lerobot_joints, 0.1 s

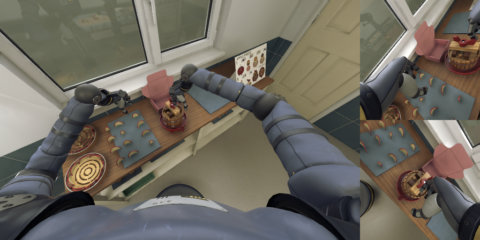R joints 71 14 -78 74 69 -75 7, 568 -1 236, -22 -26 -94, 59 73 -34, 37, tips 15 11 124, 14 83 125, 6 43 74, -10 40 66, -21 39 59. L joints 21 44 -16 118 40 -83 34, 521 267 279, 1 -13 -99, -100 0 0, 28, tips 15 -17 124, 15 -76 126, 6 -44 74, -10 -40 66, -21 -39 60. Torso joints 813. Base. Camera 122 -1 753, 57 1 -82, 1 -100 0
{"right_j1.pos": 71.3, "right_j2.pos": 14.3, "right_j3.pos": -78.3, "right_j4.pos": 74.4, "right_j5.pos": 68.7, "right_j6.pos": -74.5, "right_j7.pos": 7.4, "right_grip.pos": 39, "right_thumb_x.pos": 15.2, "right_thumb_y.pos": 11.2, "right_thumb_z.pos": 124.4, "right_index_x.pos": 14.4, "right_index_y.pos": 83.1, "right_index_z.pos": 124.8, "right_middle_x.pos": 6.3, "right_middle_y.pos": 43.5, "right_middle_z.pos": 74.3, "right_ring_x.pos": -9.8, "right_ring_y.pos": 40.0, "right_ring_z.pos": 65.9, "right_little_x.pos": -21.1, "right_little_y.pos": 39.1, "right_little_z.pos": 59.3, "left_j1.pos": 21.1, "left_j2.pos": 44.3, "left_j3.pos": -15.6, "left_j4.pos": 117.9, "left_j5.pos": 40.0, "left_j6.pos": -82.5, "left_j7.pos": 34.0, "left_grip.pos": 29, "left_thumb_x.pos": 15.0, "left_thumb_y.pos": -17.3, "left_thumb_z.pos": 124.1, "left_index_x.pos": 15.5, "left_index_y.pos": -76.0, "left_index_z.pos": 125.6, "left_middle_x.pos": 6.0, "left_middle_y.pos": -43.8, "left_middle_z.pos": 74.1, "left_ring_x.pos": -9.8, "left_ring_y.pos": -39.8, "left_ring_z.pos": 65.9, "left_little_x.pos": -21.1, "left_little_y.pos": -38.9, "left_little_z.pos": 59.7, "t1.pos": 812.6, "forward.pos": 0.0, "left.pos": 0.0, "turn_left.pos": 0.0}

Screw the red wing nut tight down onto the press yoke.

{"right_j1.pos": 71.5, "right_j2.pos": 8.6, "right_j3.pos": -78.6, "right_j4.pos": 70.5, "right_j5.pos": 67.7, "right_j6.pos": -74.6, "right_j7.pos": 8.3, "right_grip.pos": 38, "right_thumb_x.pos": 15.2, "right_thumb_y.pos": 11.3, "right_thumb_z.pos": 124.4, "right_index_x.pos": 15.2, "right_index_y.pos": 81.5, "right_index_z.pos": 125.0, "right_middle_x.pos": 6.3, "right_middle_y.pos": 43.5, "right_middle_z.pos": 73.6, "right_ring_x.pos": -9.9, "right_ring_y.pos": 40.1, "right_ring_z.pos": 65.6, "right_little_x.pos": -21.2, "right_little_y.pos": 39.3, "right_little_z.pos": 59.2, "left_j1.pos": 21.1, "left_j2.pos": 44.3, "left_j3.pos": -15.6, "left_j4.pos": 117.7, "left_j5.pos": 40.0, "left_j6.pos": -82.4, "left_j7.pos": 33.9, "left_grip.pos": 29, "left_thumb_x.pos": 15.1, "left_thumb_y.pos": -16.7, "left_thumb_z.pos": 124.1, "left_index_x.pos": 15.4, "left_index_y.pos": -75.7, "left_index_z.pos": 125.6, "left_middle_x.pos": 5.8, "left_middle_y.pos": -43.5, "left_middle_z.pos": 73.9, "left_ring_x.pos": -9.9, "left_ring_y.pos": -39.8, "left_ring_z.pos": 65.7, "left_little_x.pos": -20.8, "left_little_y.pos": -38.8, "left_little_z.pos": 59.8, "t1.pos": 812.6, "forward.pos": 0.0, "left.pos": 0.0, "turn_left.pos": 0.0}
